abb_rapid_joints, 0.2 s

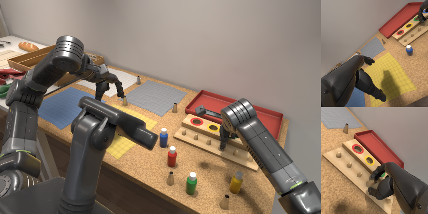R joints 128 41 -76 98 76 -84 44, 646 -151 847, 0 0 -100, 98 21 1, 28, tips 15 25 124, 24 68 126, 7 69 125, -10 40 66, -22 39 59. L joints 140 49 -56 114 92 -115 63, 479 211 969, 0 0 -100, -100 0 0, 96, tips 15 12 123, 23 -106 124, 6 -106 125, -10 -40 66, -21 -39 59. Torso joints 37. Base. Camera 35 -262 1380, 71 43 -56, 54 -84 3
T_ROB_R: MoveAbsJ [128.3,41.1,-75.7,97.6,76.1,-84.1,44.2], vmax, fine, tool0;
T_ROB_R: g_MoveTo 28.1;
T_ROB_R: Set_thumb [15.4,25.3,124.0];
T_ROB_R: Set_index [23.8,68.3,125.5];
T_ROB_R: Set_middle [6.6,68.7,125.0];
T_ROB_R: Set_ring [-9.5,40.2,65.9];
T_ROB_R: Set_little [-21.6,39.4,59.5];
T_ROB_L: MoveAbsJ [140.4,49.1,-56.2,113.9,92.1,-115.4,62.9], vmax, fine, tool0;
T_ROB_L: g_MoveTo 96.0;
T_ROB_L: Set_thumb [15.1,12.3,123.0];
T_ROB_L: Set_index [23.3,-105.5,124.3];
T_ROB_L: Set_middle [5.9,-106.2,125.3];
T_ROB_L: Set_ring [-9.7,-40.0,65.9];
T_ROB_L: Set_little [-20.9,-39.3,59.4];
Set_torso [37.3];
Set_base [0.0,0.0,0.0];

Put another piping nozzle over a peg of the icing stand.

T_ROB_R: MoveAbsJ [130.2,40.2,-75.1,95.8,77.6,-85.6,43.2], vmax, fine, tool0;
T_ROB_R: g_MoveTo 28.7;
T_ROB_R: Set_thumb [15.4,25.1,124.0];
T_ROB_R: Set_index [23.7,68.7,125.5];
T_ROB_R: Set_middle [6.6,68.8,125.4];
T_ROB_R: Set_ring [-9.5,40.2,66.0];
T_ROB_R: Set_little [-21.4,39.4,59.6];
T_ROB_L: MoveAbsJ [140.3,49.1,-56.2,114.0,92.1,-115.3,62.9], vmax, fine, tool0;
T_ROB_L: Set_thumb [15.0,12.0,123.1];
T_ROB_L: Set_index [23.1,-105.7,124.2];
T_ROB_L: Set_middle [6.0,-106.2,125.3];
T_ROB_L: Set_ring [-9.8,-40.1,65.9];
T_ROB_L: Set_little [-20.6,-39.3,59.2];
